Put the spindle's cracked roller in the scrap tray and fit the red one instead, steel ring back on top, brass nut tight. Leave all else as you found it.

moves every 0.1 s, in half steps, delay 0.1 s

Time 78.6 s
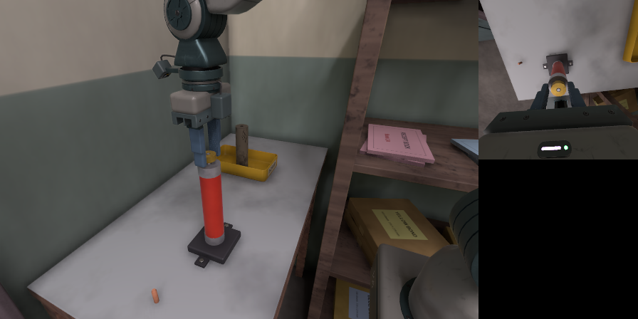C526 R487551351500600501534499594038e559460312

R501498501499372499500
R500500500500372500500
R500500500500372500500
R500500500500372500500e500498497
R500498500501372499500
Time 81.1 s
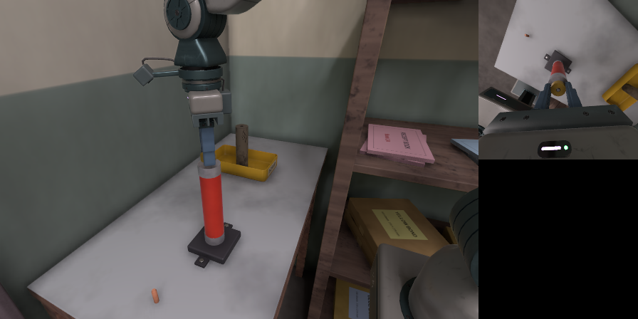C526 R487551351500600500498500600029e558460312

R500500500501628501500
R500500500501628501500
R500500500501628501500
R500500500501628501500
R500500500501630501500
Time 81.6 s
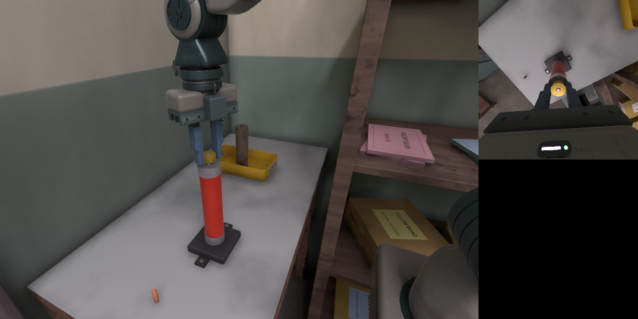C526 R487551351500600500589500546029e558460311

R500500500500630500500
R500500500499628501500
R500500500500628503500
R499500501501628501500
R499500501501628501500
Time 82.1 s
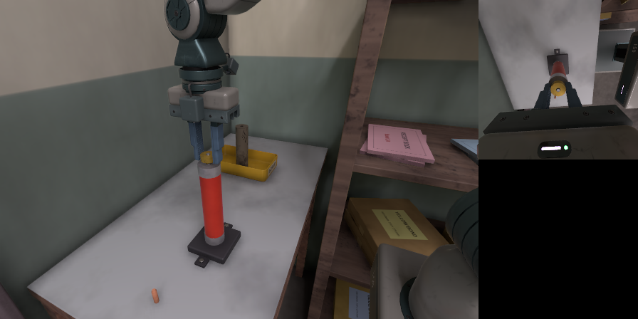C526 R487551351501600500586499449029e557460310

R499500501501628501500
R497500500501620501510
R497500500501580501509
R499500501501534501500
hold
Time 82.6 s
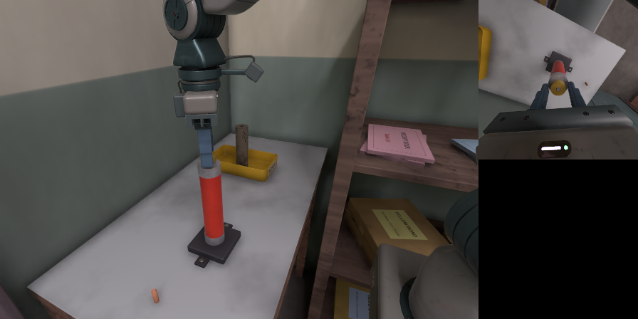C526 R487551351501600500502500400038e556461308

hold
hold
R501500499500450500500
R501500499500400500500
R500500500500374500500
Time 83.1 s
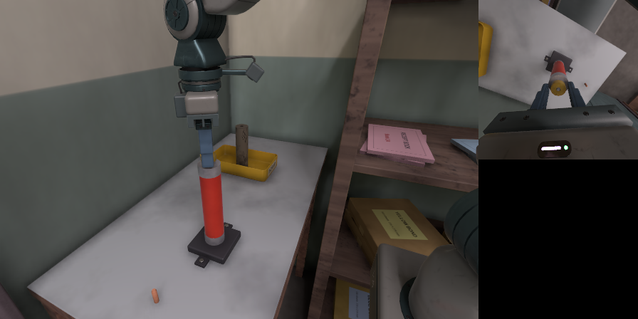C526 R487551351500600500533500406038e557460309

R500500500500372500500
R500500500500370497500
R500498500500372497500
R500500500500372497500
R500500500500372500500
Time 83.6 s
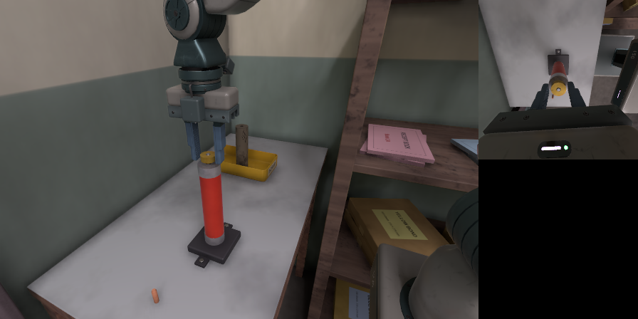C526 R487551351501600500599499488038e557460310

R500500500500372500500
R500500500499372499500
R500500500500372497500
R500500500500372500500
R500500500500372500500
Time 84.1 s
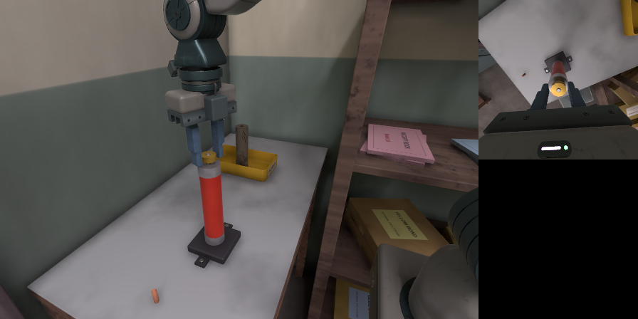C526 R487551351500600500554500584038e558460312

R501500501500370500500
R500500500501370499500
R500500500501372499500
R500500500500372497500
R500500500500372497500
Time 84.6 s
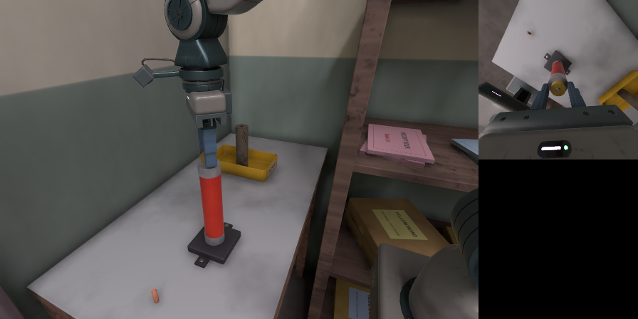C526 R487551351500600500457500590038e559460313

R501500501500372500500
R501500499500372500500
R501500499500372500500
R500500500501372499500
R500500500500372500500
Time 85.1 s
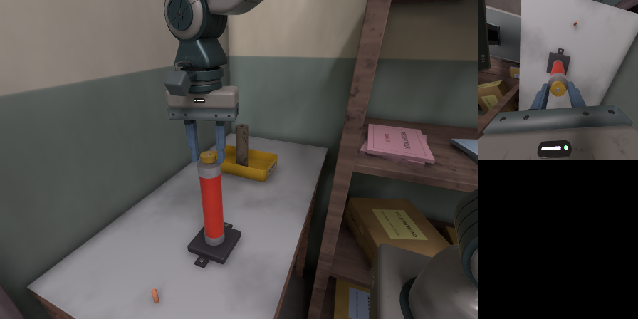C526 R487551351500600500400500490038e560460314

R500500500500380500482
R500500500500420500500
hold
hold
R500500500500508500500
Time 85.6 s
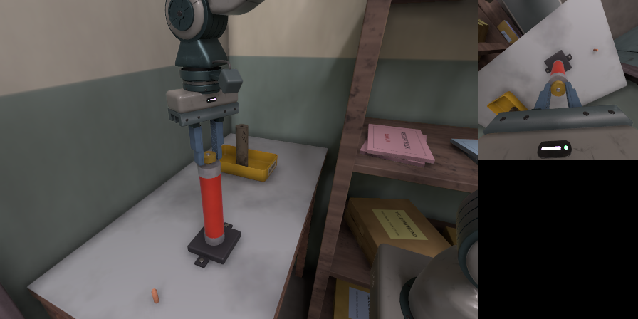C526 R487551351500600500422500437028e560460315

R500500500500550500500
R500500500500596500500
R500500500500622500500
R500500500500628500500
R500500500500628500500
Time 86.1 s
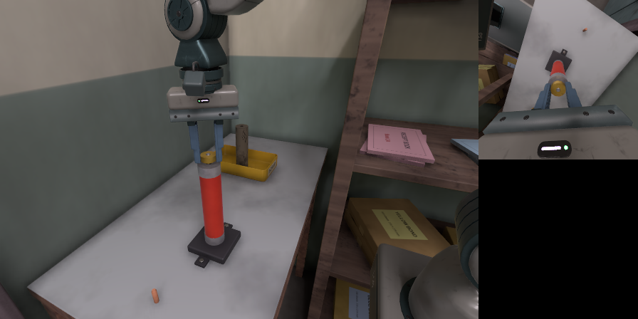C526 R487551351500600500400500509028e560460314

R500500500499628501500
R500500500500628503500
R500500500501630501500
R500500500500630500500
R500500500500628500500
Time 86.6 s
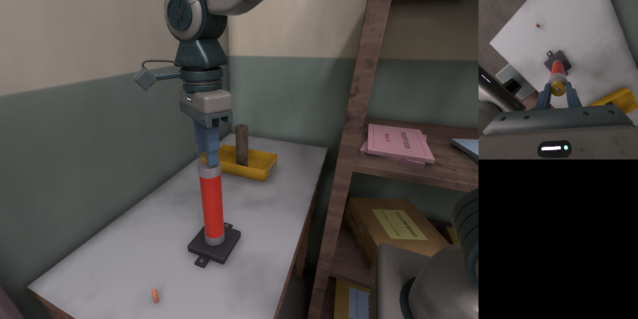C526 R487551351500600500465500594028e559460313

R500500500501628501500
R500500500501628501500
R500500500501628501500
R500500500500628500500
R500500500499628501500
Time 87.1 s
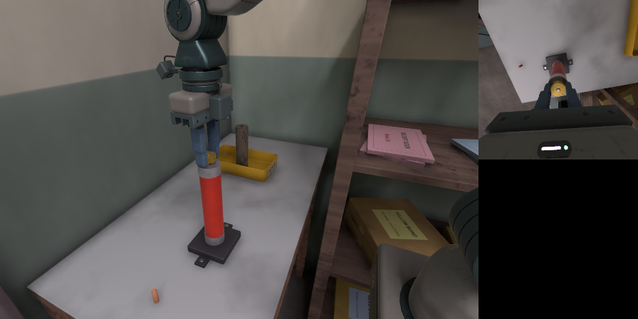C526 R487551351501600500569499573028e558460312

R500500500500630503500
R500500500501630501500
R500500500501628501500
R500500500500628503500
R500500500500628503500
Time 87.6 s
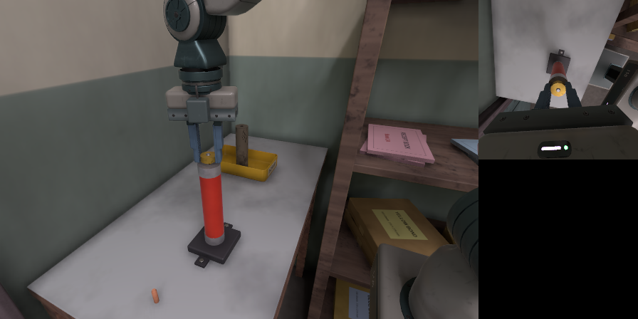C526 R487551351501600500595499469028e557460310

R499500499500628503500
R497500500500628503500
R499500501501628501500
R499500501501620501510
R499500501501580501500
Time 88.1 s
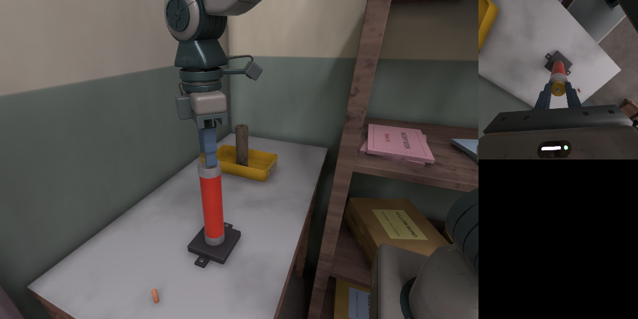C526 R487551351501600500526500403029e556460309

hold
hold
R500498500500492500500
R500500500500450500500
R500500500500404500500
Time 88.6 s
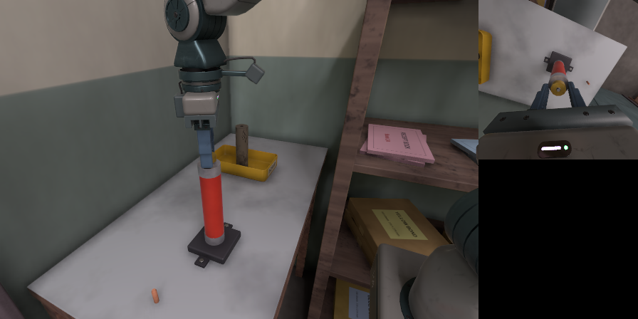C526 R487551351500600500513500401038e556460309

R500500500500378500500
R500498500500372500500
R500500500501372499500
R500500500500372497500
R500500500500372497500
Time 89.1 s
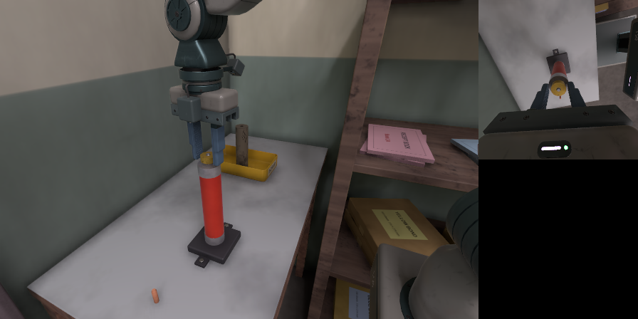C526 R487551351500600501590500456038e557460310

R500500500499372499500
R501500499500372500500
R500500500500372500500
R500500500501370499500
R500500500500370497500
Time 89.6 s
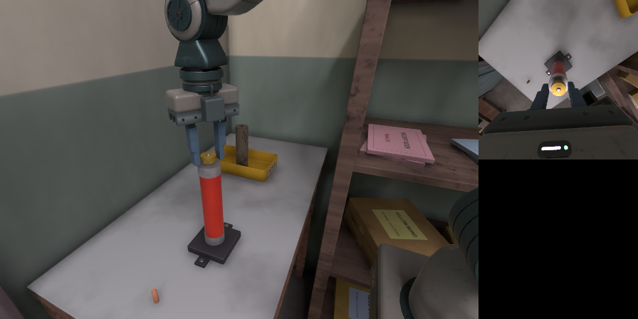C526 R487551351500600500579500562038e558460312

R501500501500372497500
R500500500499372499500
R500500500500372500500
R500500500500372500500
R500500500500372500500
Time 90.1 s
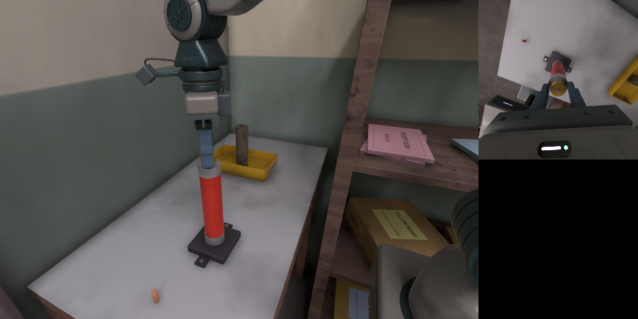C526 R487551351500600500468500595038e559460313

R500500500501372499500
R501500501501372499500e500500497
R501500499501372499500
R500500500499372499500
R501500501499372499500
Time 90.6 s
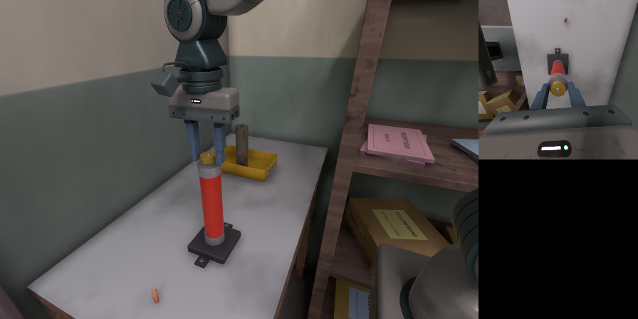C526 R487551351500600500401500513038e559460314

R500500500500372500500
R500500497500378500482
R500500500500420500500
hold
R499500501
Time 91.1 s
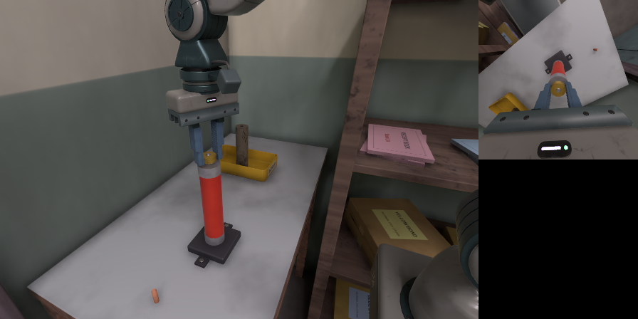C526 R487551351500600500422500437029e560460315

R499500501500500500500
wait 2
R499500501500552500500
R499500501500602500500
R499500501501628501500
R499500501501630501500
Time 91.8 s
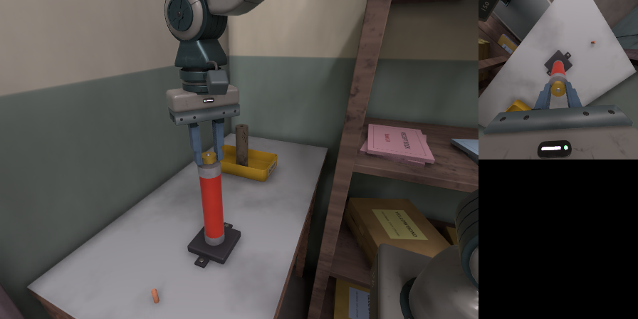C526 R487551351501600500403500475029e560460314

R500500503501630501500
R500500503499630501500
R500500503500628503500
R501500501501628501500
R501500501501628501500
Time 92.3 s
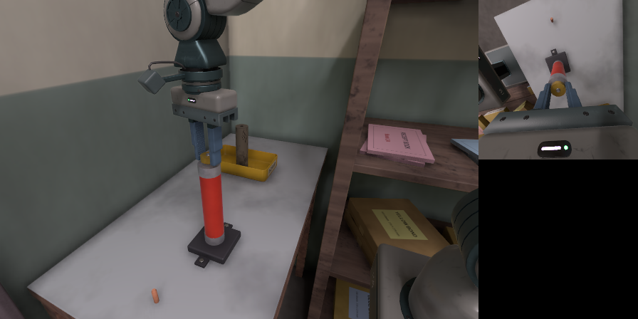C526 R487551351500600500436500577029e559460313

R501500501501630501500
R501500501501630501500
R501500501501628501500
R500500500501628501500
R500500500501628501500
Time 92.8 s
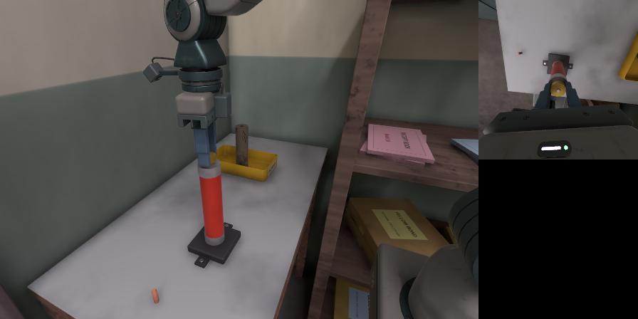C526 R487551351500600500531500595029e558460312

R500500500501628501500
R500500500501628501500
R500500500499628501500
R500500500499628501500
R500500500501628501500
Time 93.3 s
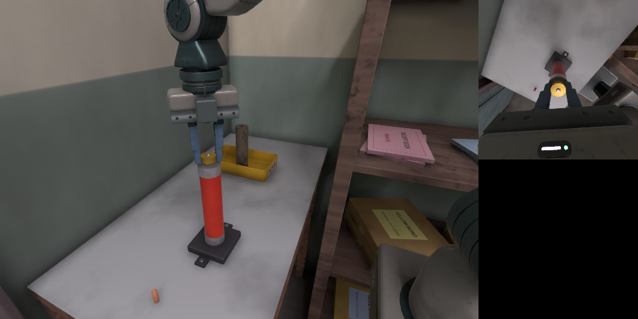C526 R487551351501600500599499514028e557460311

R499500499501630501500
R499500499500630503500
R497500500500628503500
R497500500500628503500
R497500500501620501510
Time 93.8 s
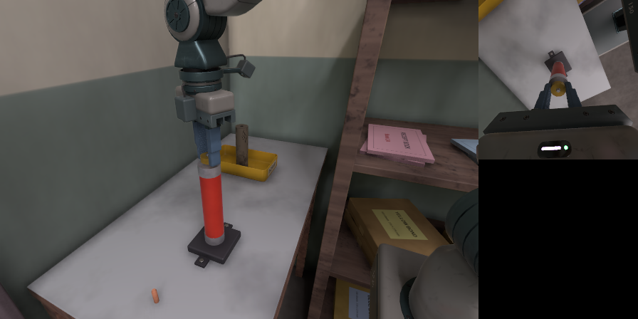C526 R487551351501600500546499411028e556461309

R497500500501578501500
R500500500501532501500
R501500501
R501500501501492501500
R500500500500450500500
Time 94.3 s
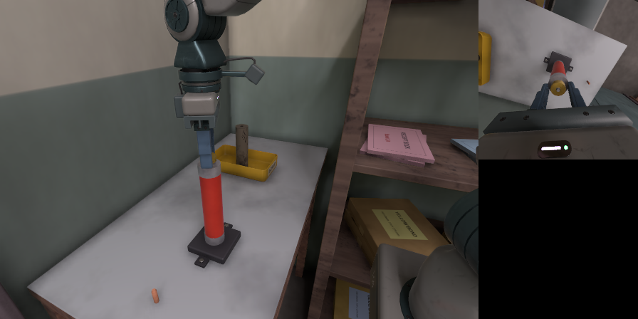C526 R487551351500600500502500400038e556460308

R500500500500404500500
R500500500499378499500
R500500500499372499500
R500500500500372500500
R500500500500372500500
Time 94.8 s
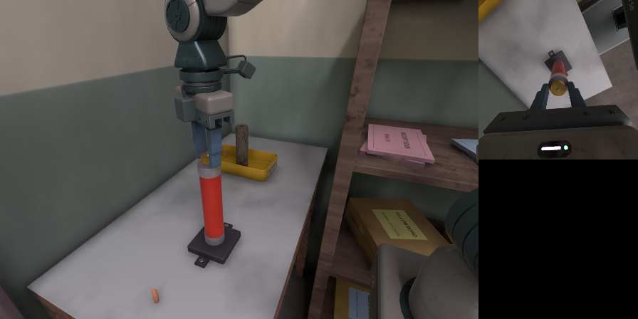C526 R487551351500600500570500429038e557460309

R500500500501372499500
R500500500501372499500
R500500500500372497500
R500500500499372499500
R500500500499372499500
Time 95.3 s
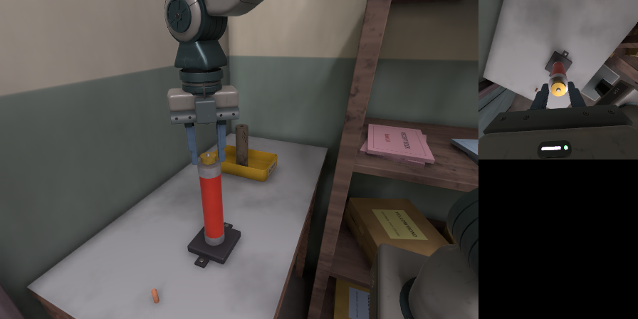C526 R487551351501600500590499543038e558460311

R500500500500372500500
R500500500501370499500
R500500500501370499500
R500500500500372500500
R501500501499372499500
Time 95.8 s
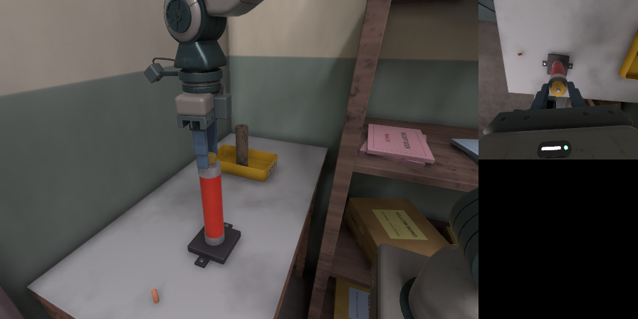C526 R487551351500600501500499600038e559460313

R501500501500372497500
R500500500501372499500
R501500499500372500500
R501500499500372500500
R500500500500372500500
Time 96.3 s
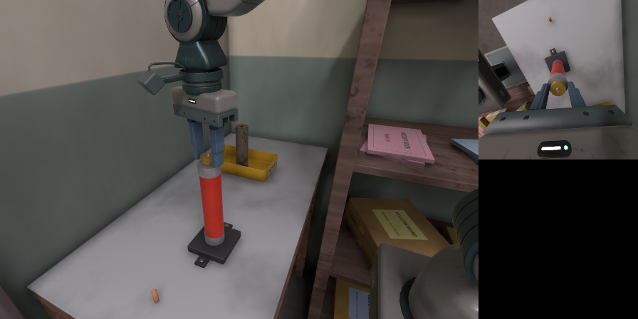C526 R487551351500600500410500544038e559460314

R500500500500372500500
R500500500501372499500
R500500500501380499481
R500500500500420500500
hold
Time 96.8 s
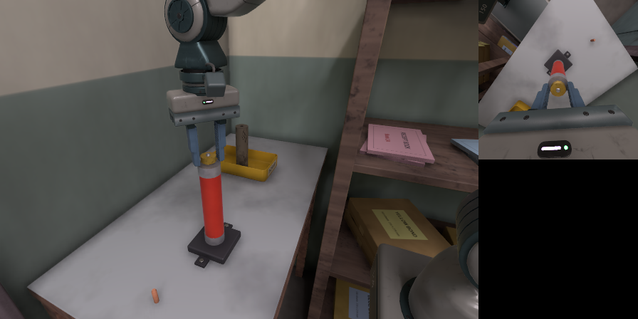C526 R487551351500600501418501442029e560460315

hold
R500500500500508500500
R500500500500548500500
R500500500500590500500
R500500500499616501500
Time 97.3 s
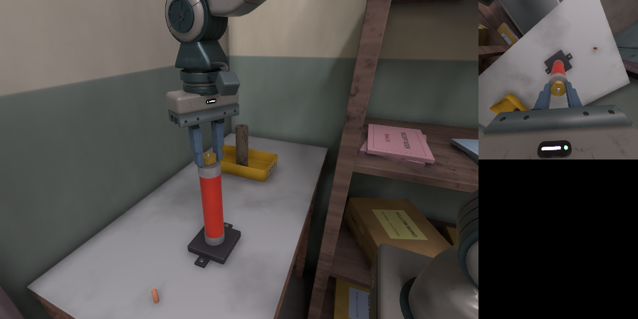C526 R487551351500600501411500455029e560460315

R500500500499620501500
R500500500499622501500
R500500500499622501500
R500500500500622503500
R500500500501622501500
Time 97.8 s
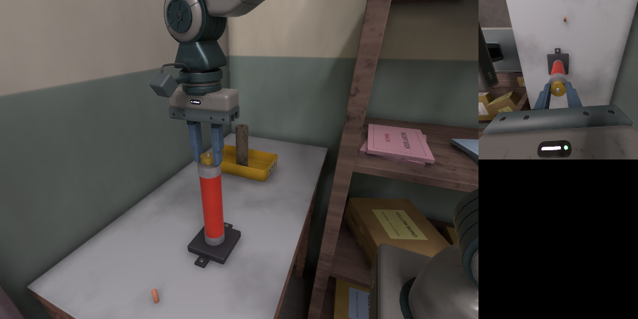C526 R487551351501600500417501555029e559460314

R500500500501622501500
R501500501501622501500
R501500501501622501500
R501500501501622501500
R500500500501622501500
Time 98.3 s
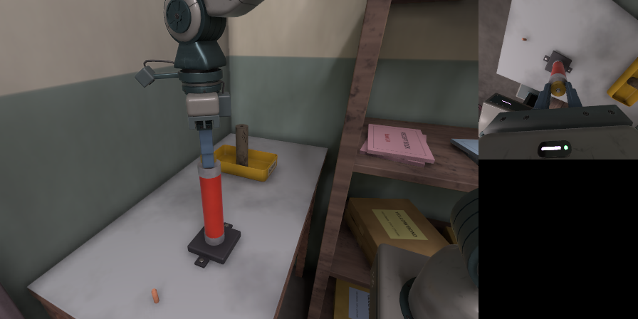C526 R487551351501600500508500600029e558460313

R500500500501622501500
R500500500501620501500
R500500500501620501500
R500500500501622501500
R500500500501622501500
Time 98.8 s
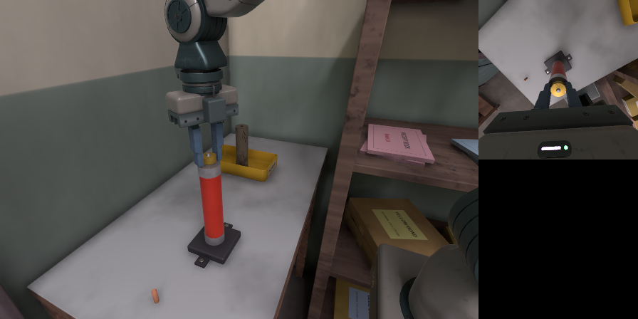C526 R487551351500600500591500542029e558460311

R500500500501622501500
R500500500501622501500
R500500500501622501500
R500500500501622501500
R499500501501622501500
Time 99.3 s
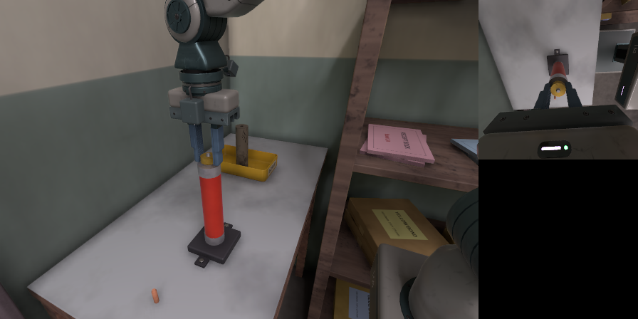C526 R487552351501600500587499450029e557460310

R499500501501620501500
R499500501501610501500
R499500501501598501500
R499500501503592503500
R499500501501586501500
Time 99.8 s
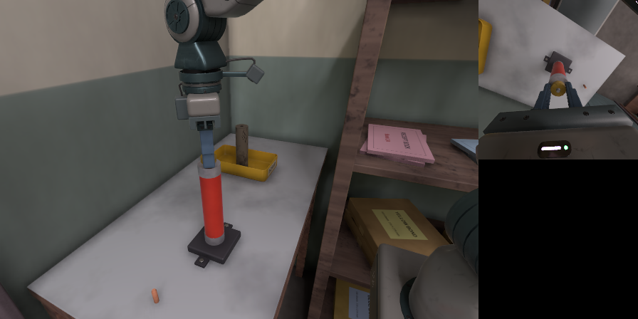C526 R487552351501600500507500400030e556461309

R500500500501556501500
hold
R501500501500508500500
hold
hold
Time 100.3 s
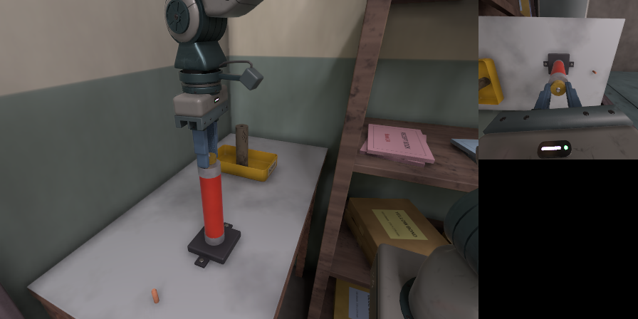C526 R487552351500600500469500405028e556461308

R500498500
R500498500500504500518
hold
hold
hold
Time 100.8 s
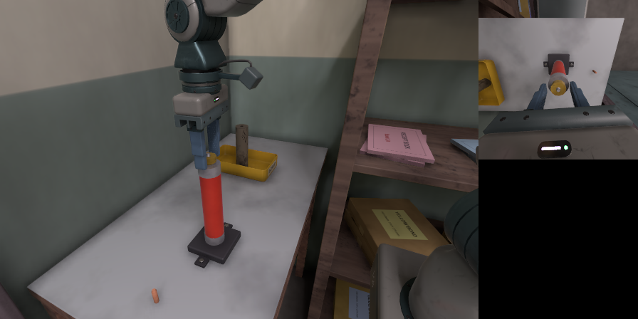C526 R487551351500600500467500406046e556461308

R500498500
R500486500
R500468500
R500438500
R500420500
R500428500
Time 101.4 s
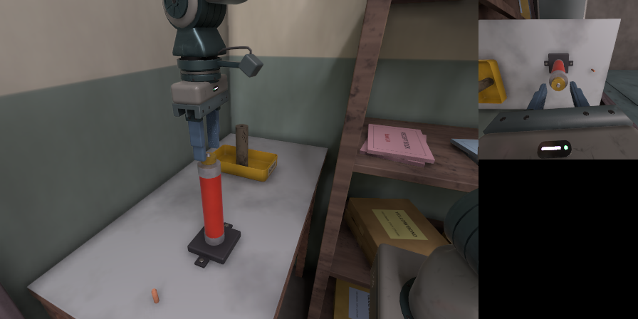C526 R487543351500600500467500406046e559460308

R500452500
R500476500
hold
hold
hold
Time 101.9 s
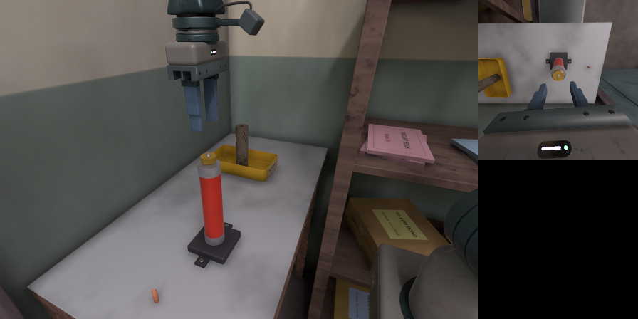C526 R487534351500600500467500406046e561459307

hold
hold
hold
hold
hold
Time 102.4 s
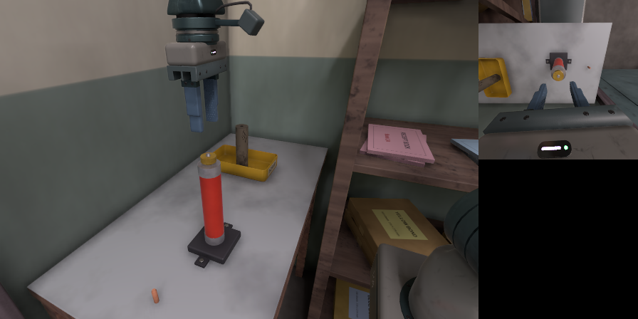C526 R487534351500600500467500406046e561459307

hold
hold
hold
hold
hold
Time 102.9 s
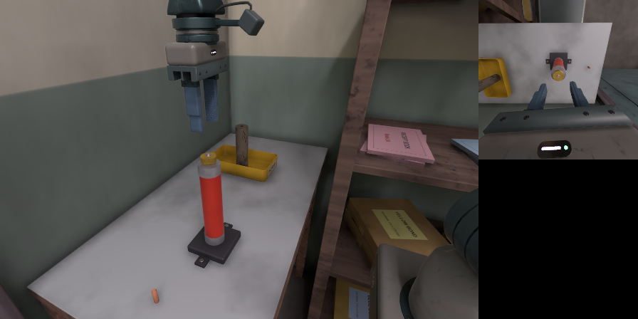C526 R487534351500600500467500406046e561459307

done
